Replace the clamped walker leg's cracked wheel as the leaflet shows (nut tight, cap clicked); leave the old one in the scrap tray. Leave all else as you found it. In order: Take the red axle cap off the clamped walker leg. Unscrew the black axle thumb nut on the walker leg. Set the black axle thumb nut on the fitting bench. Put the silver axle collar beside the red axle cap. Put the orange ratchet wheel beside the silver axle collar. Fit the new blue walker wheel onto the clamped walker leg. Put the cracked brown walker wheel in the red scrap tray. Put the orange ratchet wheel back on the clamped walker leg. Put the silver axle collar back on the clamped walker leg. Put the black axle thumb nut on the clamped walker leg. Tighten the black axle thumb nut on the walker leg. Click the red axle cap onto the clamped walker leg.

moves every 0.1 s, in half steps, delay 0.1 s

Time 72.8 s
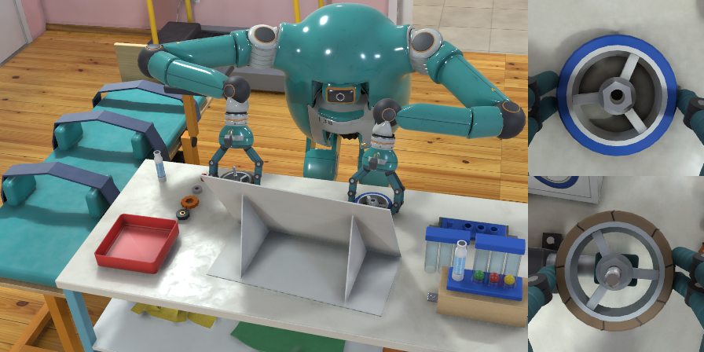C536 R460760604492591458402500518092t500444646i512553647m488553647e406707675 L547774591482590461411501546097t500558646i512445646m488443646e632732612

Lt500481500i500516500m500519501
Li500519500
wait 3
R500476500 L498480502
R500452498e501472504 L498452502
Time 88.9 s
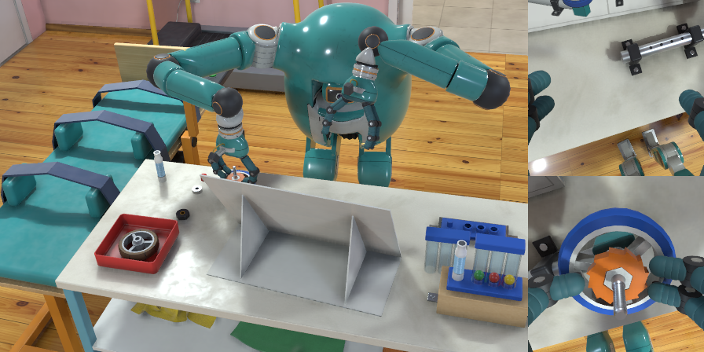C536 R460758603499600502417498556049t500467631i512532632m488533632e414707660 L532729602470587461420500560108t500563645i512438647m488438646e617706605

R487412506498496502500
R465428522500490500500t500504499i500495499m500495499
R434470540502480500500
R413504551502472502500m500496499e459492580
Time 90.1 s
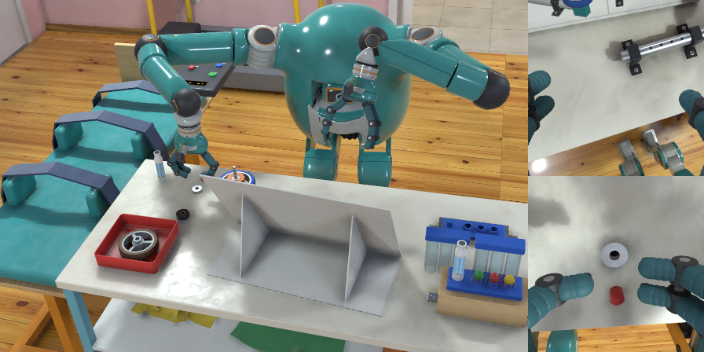C536 R431769620496600502404496527033t500475629i512524630m488524630e402704687 L532729602470587461420500560108t500563645i512438647m488438646e617706605

hold
hold
R500500500498500500500
R500500500
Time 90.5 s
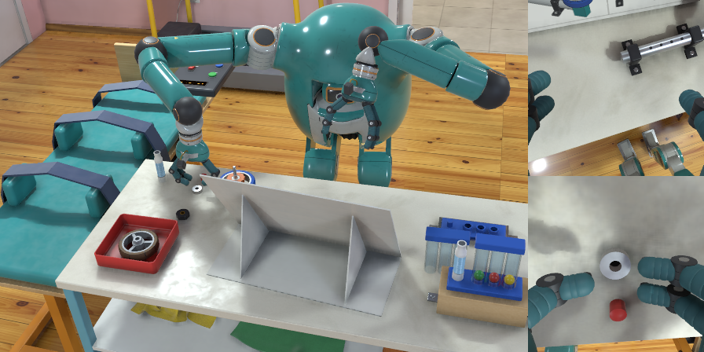C536 R431773620496600502404496527032t500475630i512524631m488524631e402706686 L532729602470587461420500560108t500563645i512438647m488438646e617706605

hold
R500508500
R500524498
R500532500
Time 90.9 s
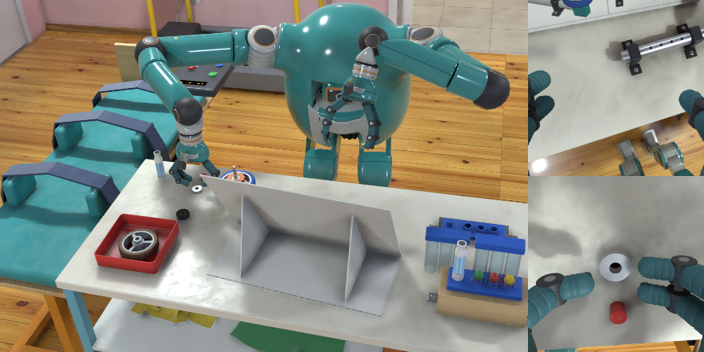C536 R431774620496600501404496527032t500475630i512524631m488524631e402706687 L532729602470587461420500560108t500563645i512438647m488438646e617706605

R500526500
R500516500
hold
hold
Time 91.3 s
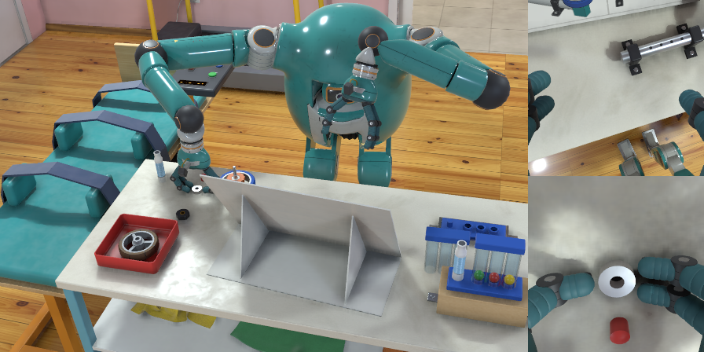C536 R431779620496600501404496527032t500475629i512524631m488524631e402708686 L532729602470587461420500560108t500563645i512438647m488438646e617706605

Rt500504500i500496500m500495500
Rt500505500i500495500
Ri500495500m500495500
Rt500503500i500495500m500495500
Rt500502500i500495500m500495500
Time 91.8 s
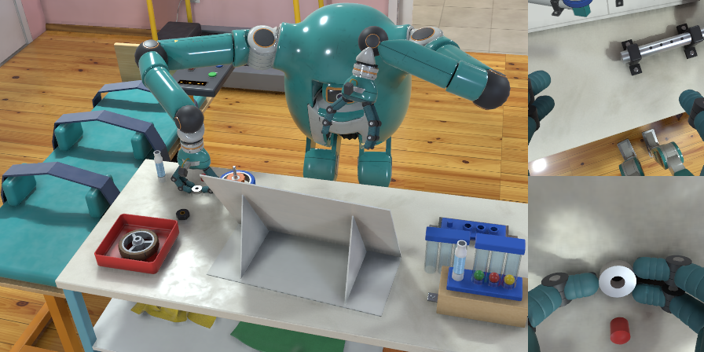C536 R431779620496600501404496527024t500479629i512520631m488520631e402708686 L532729602470587461420500560108t500563645i512438647m488438646e617706605

Rt500498500i500499500m500499500
Rt500501498i500498498m500498498
Rt500505497i500496498m500495497
Rt500508496i500494497m500494497
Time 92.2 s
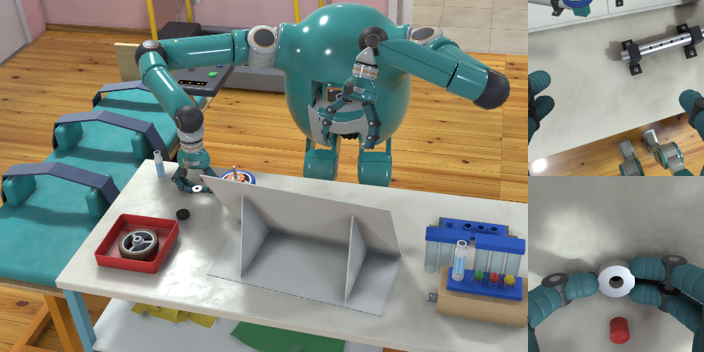C536 R431779620496600501404496527023t500478629i512518631m488517631e402708686 L532729602470587461420500560108t500563645i512438647m488438646e617706605

hold
Rt500509497i500493497m500493497
hold
Rm500492497
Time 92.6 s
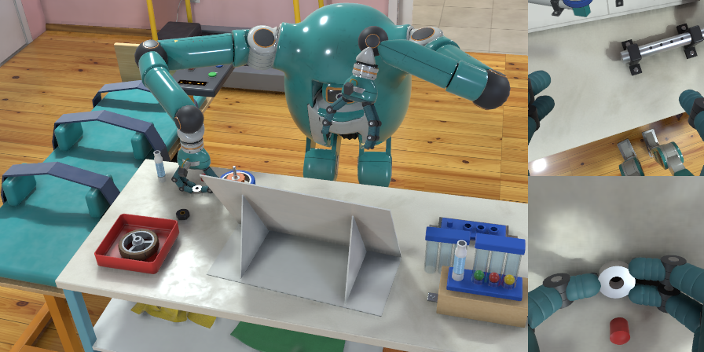C536 R431779620496600501404496527020t500480628i512517630m488517630e402708686 L532729602470587461420500560108t500563645i512438647m488438646e617706605

R500496500i500492497
R500476500
R500452500
R500428500
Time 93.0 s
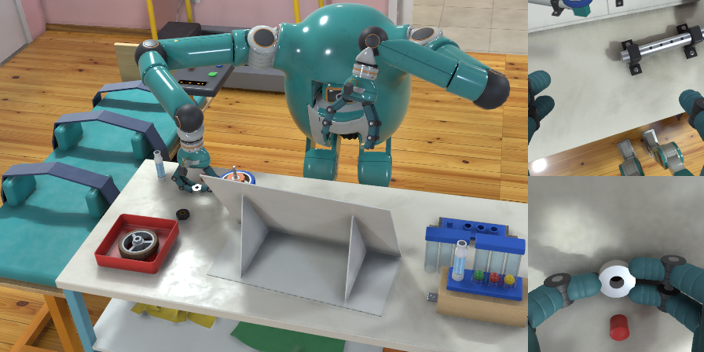C536 R431777620496600501404496527020t500480629i512517631m488517631e402708686 L532729602470587461420500560108t500563645i512438647m488438646e617706605

R500412500e505470503
R505404495e507468495
R514406489
R535418480
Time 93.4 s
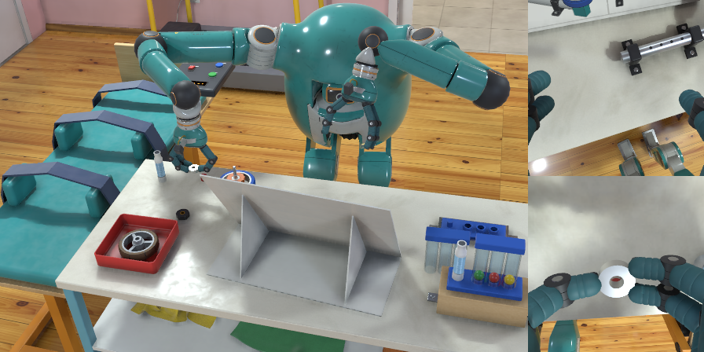C536 R431759619496600501404496527020t500480629i512517631m488517631e403702687 L532729602470587461420500560108t500563645i512438647m488438646e616706605

R556436468
R572462457
R581484454
R581496454
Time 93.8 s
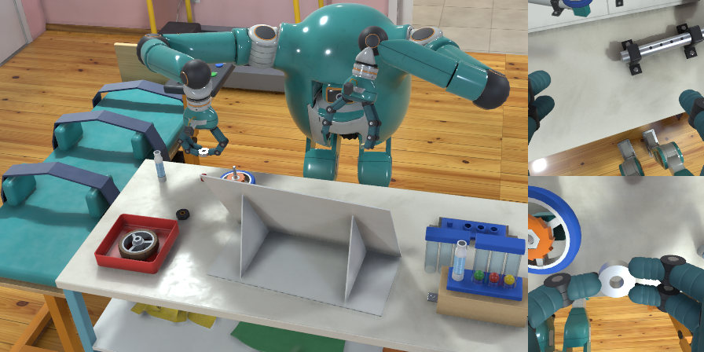C536 R443745613496600501404496527020t500480629i512517631m488517631e407700675 L532729602470587461420500560108t500563645i512438647m488438646e616706605

R576502457498500502500e539500431
R556514468
R530522483
R511520494
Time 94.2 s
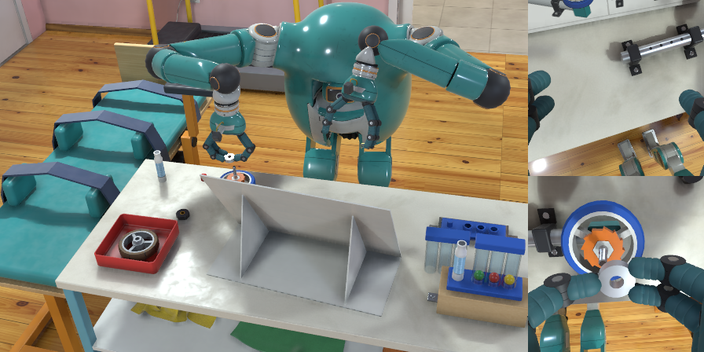C536 R459745604495600501404495527020t500480629i512517631m488517631e415701661 L532728602470587461420500560108t500563645i512438647m488438646e617705606

R502506498500500498500
R500500500
hold
hold
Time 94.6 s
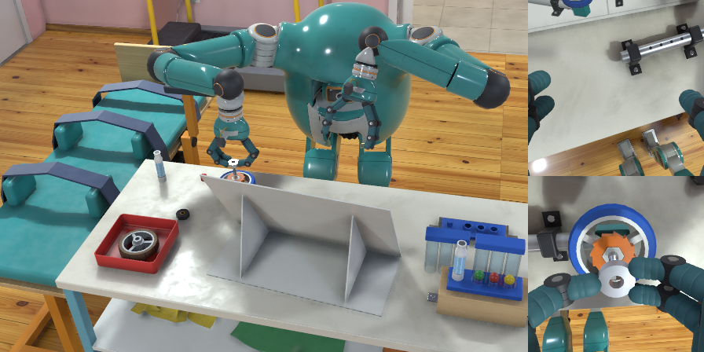C536 R460747604496600501404496527020t500480629i512517631m488517631e415702659 L532729602470587461420500560108t500563645i512438647m488438646e617705606

R500502500498500500500
R500506500496500503500
R500512500
R500520500
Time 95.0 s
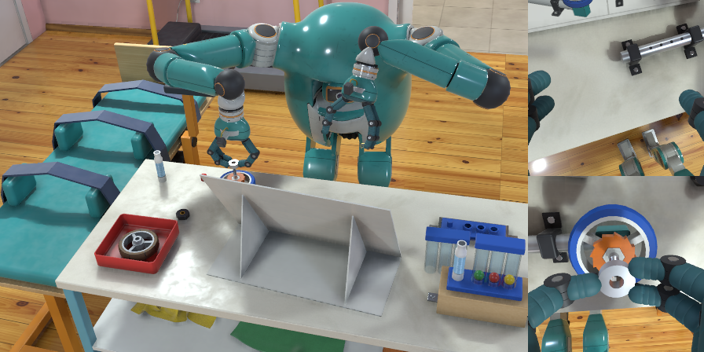C536 R460748604495600499404495527020t500480629i512517631m488517631e415703660 L532729602470587461420500560108t500563645i512438647m488438646e617705606

R500530500
R500538500
R500534500
R500524500
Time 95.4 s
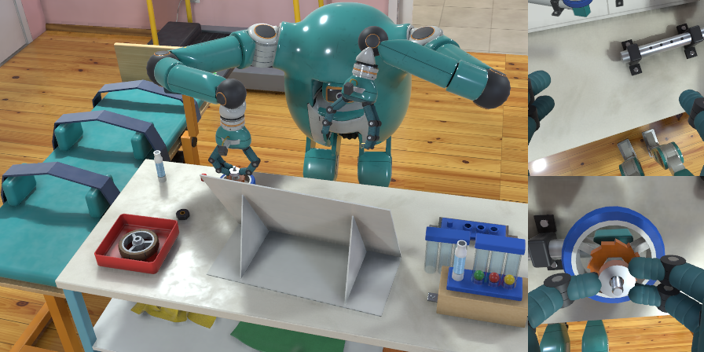C536 R460755604494600499404495527020t500480629i512517631m488517631e415705660 L532729602470587461420500560108t500563645i512438647m488438646e617705606

R502512500
hold
R500500500
hold
Rt500506497i500494497m500494497
Rt500502499i500498499m500498499
Rt500499500i500501500m500501500
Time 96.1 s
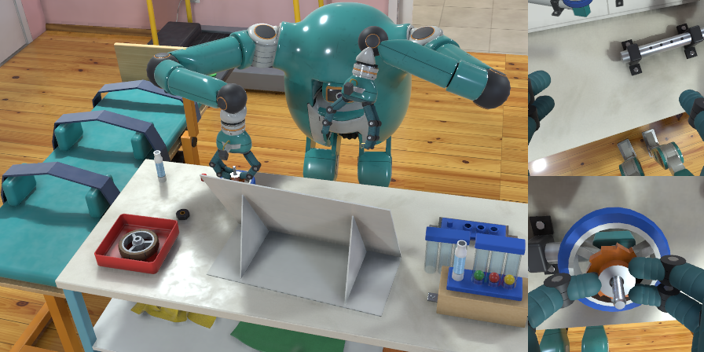C536 R460757604495600499404495527020t500480629i512517631m488517631e414707660 L532729602470587461420500560108t500563645i512438647m488438646e617705606

Rt500498500i500502500m500502500
Rt500496500i500504500m500504500
Rt500495500i500505500m500505500
Ri500505500m500505500
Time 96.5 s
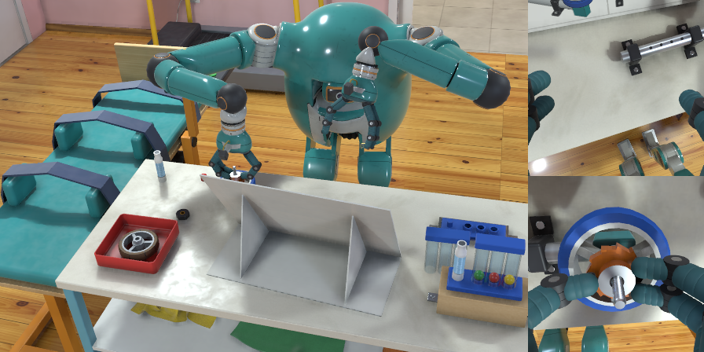C536 R460757604495600499404495527026t500477629i512520631m488520631e414707660 L532729602470587461420500560108t500563645i512438647m488438646e617705606

Rt500496501i500503500
Rt500499501
hold
R500496500t500501500
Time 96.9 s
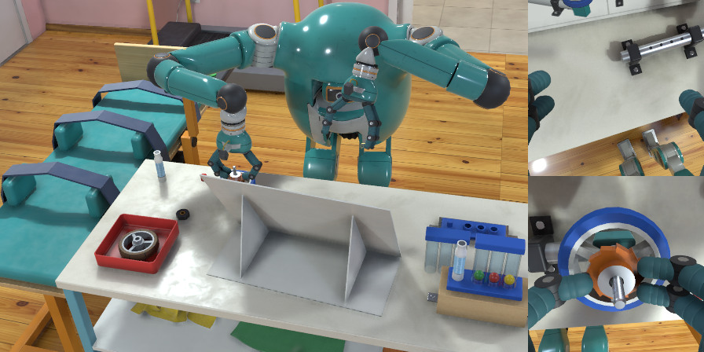C536 R460757604495600499404495527033t500474629i512524631m488524631e414707660 L532729602470587461420500560108t500563645i512438647m488438646e617705606

R500472500t500501500
R496446499t500501500
R481430495t500501500
R462432488502500500500t500497500i500504500m500504500
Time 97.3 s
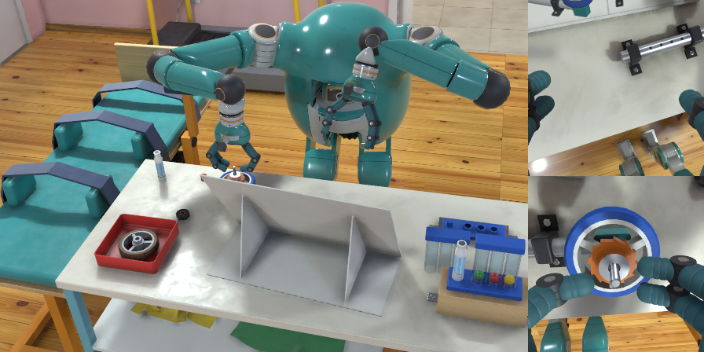C536 R459749603495600499404495527032t500475630i512524631m488524631e415704660 L532729602470587461420500560108t500563645i512438647m488438646e617705606

R432462481
R406496473502500498500
R396516471502500498500
R398524473502500498500
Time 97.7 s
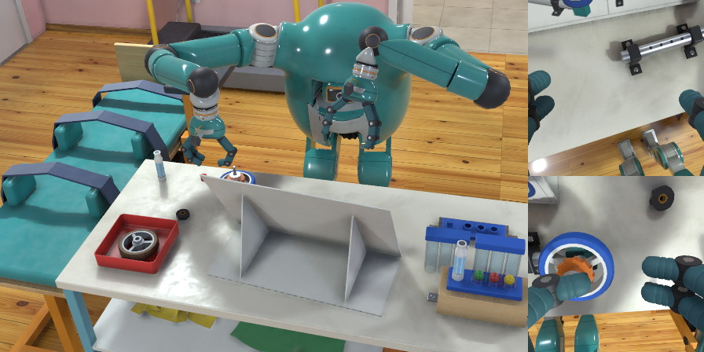C536 R443743598496600500404496527038t500472630i512527631m488527631e413702663 L532729602470587461420500560108t500563645i512438647m488438646e617705606

R411544476
R428566480
R456588489
R483598495e493530505
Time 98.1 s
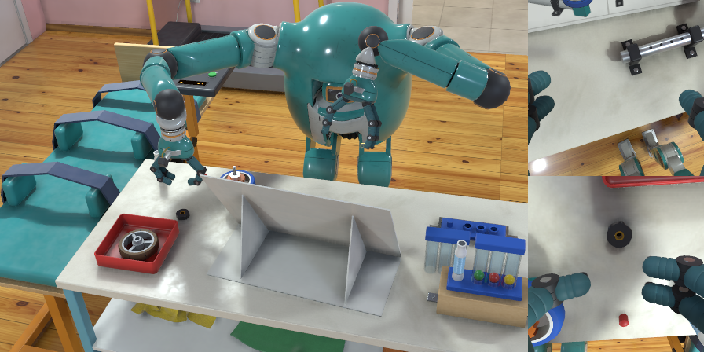C536 R425755593497600501404497527039t500472630i512528631m488528631e411706665 L532729602470587461420500560108t500563645i512438647m488438646e617705606

R498586498
R500560500
R500530500
R502512502
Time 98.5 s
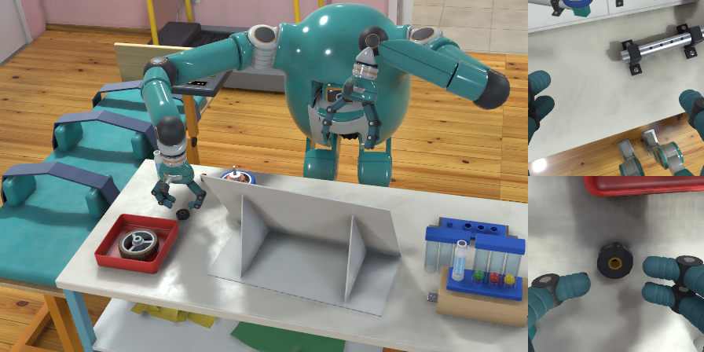C536 R424771593497600501404496527039t500472630i512528631m488528631e410712665 L532729602470587461420500560108t500563645i512438647m488438646e617706605

hold
R500500500
R498502500
R498518498
R498534498
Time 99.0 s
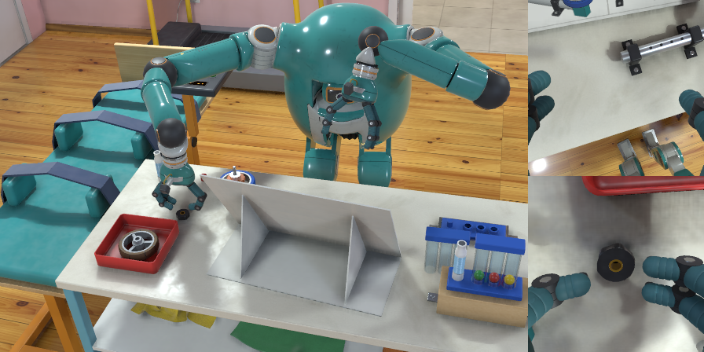C536 R424772593497600501404497527039t500472630i512528631m488528631e410713666 L532729602470587461420500560108t500563645i512438647m488438646e617706605

R498534500
R500524500
R500512500
R500504500
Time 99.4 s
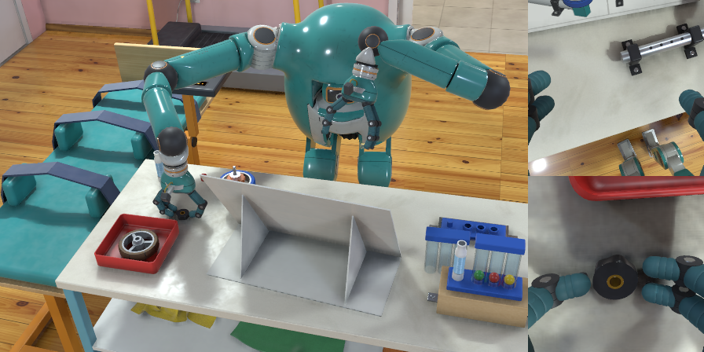C536 R424778593497600501404497527039t500472630i512528631m488528631e410715665 L532729602470587461420500560108t500563645i512438647m488438646e617706605

hold
Rt500506500i500495500m500495500
Rt500507500
Ri500494500m500494500
Ri500494500m500494500
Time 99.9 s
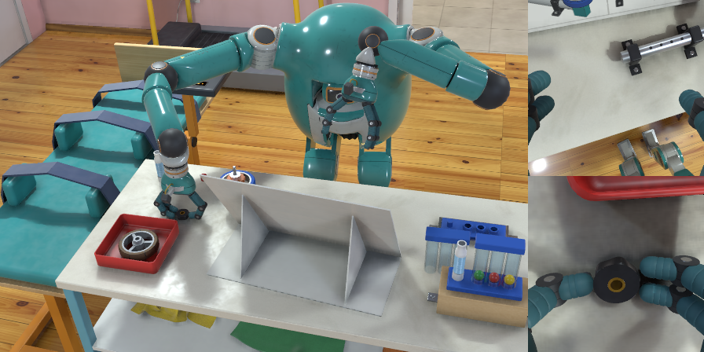C536 R424779593497600501404497527032t500476630i512525631m488525631e410715665 L532729602470587461420500560108t500563645i512438647m488438646e617706605

Rt500496499i500499499m500499499
Rt500504497i500494497m500494497
Rt500513492i500489494m500489494
Rt500519489i500485492m500485492
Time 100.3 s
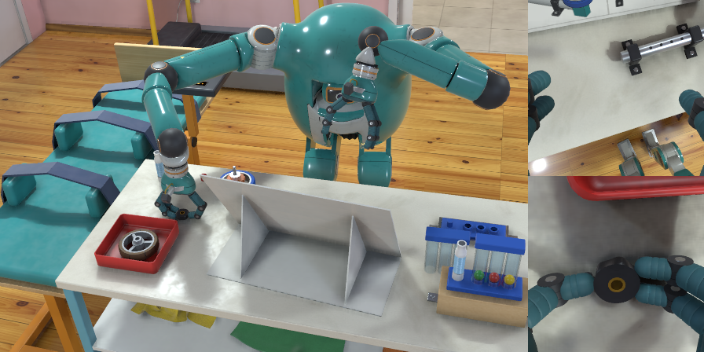C536 R424779593497600501404497527029t500476629i512521631m488521631e410715665 L532729602470587461420500560108t500563645i512438647m488438646e617706605

Rt500517490i500486493m500486493
Rt500518491i500484493m500484493
Rt500517492
hold
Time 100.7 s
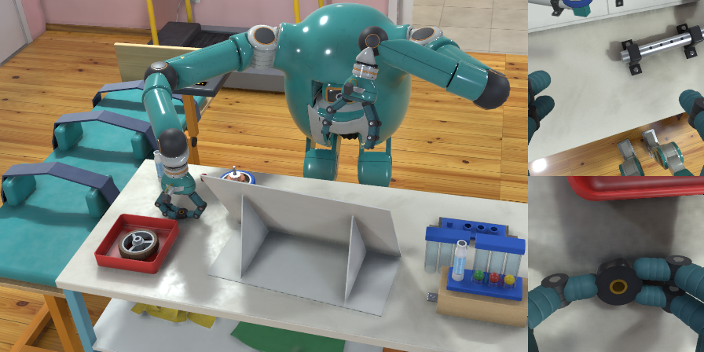C536 R424779593497600501404497527024t500479627i512520629m488520629e410715665 L532729602470587461420500560108t500563645i512438647m488438646e617706605

hold
R500476500500486498500
R500448500502470498500
R500422500502458500500
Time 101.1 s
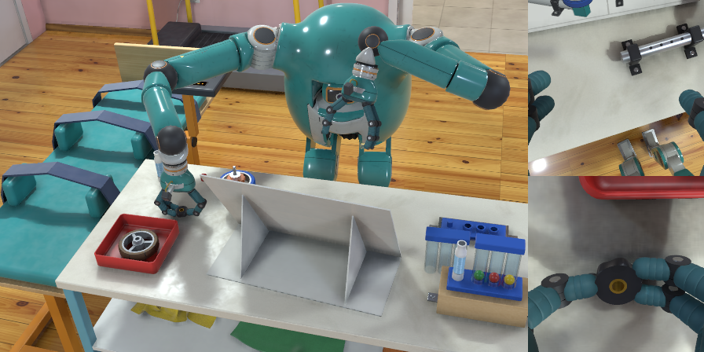C536 R424775593498600500402497520024t500479628i512520630m488520630e410715665 L532729602470587461420500560108t500563645i512438647m488438646e617706605

R502406500502446500500
R508400501502434500500
R517406505502424500500
R534422510504412497500
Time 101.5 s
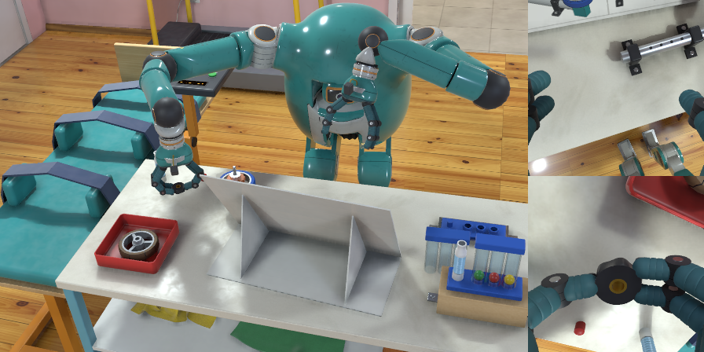C536 R425755593497600500403497476024t500479628i512520630m488520630e411708665 L532729602470587461420500560108t500563645i512438647m488438646e617706605

R551444514504402497500
R564468518502398498500e504484497
R573486522500398498500
R577494524499398496500
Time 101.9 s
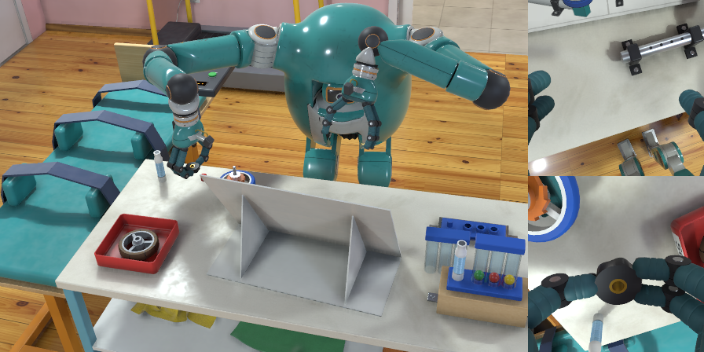C536 R437744597498600499445498416024t500479628i512520630m488520630e412703665 L532729602470587461420500560108t500563645i512438647m488438646e617706605

R579500523499398496500
R577502522498400498500
R572504520498408498500
R553514515500432498500
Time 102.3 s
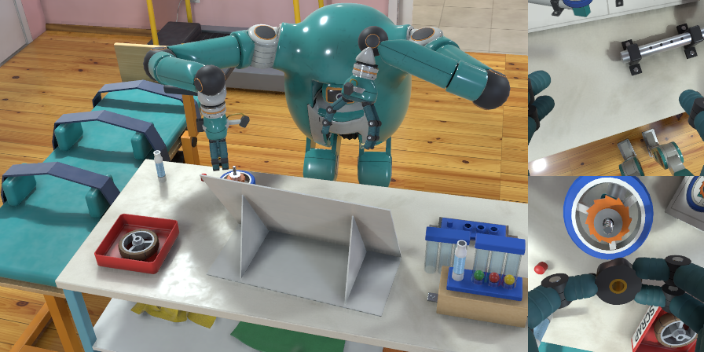C536 R454744602500600497519497402024t500479628i512520630m488520630e412704664 L532729602470587461420500560108t500563645i512438647m488438646e617706605

R530522509500462500500e501506496
R511516502500484500500
R502504502
hold
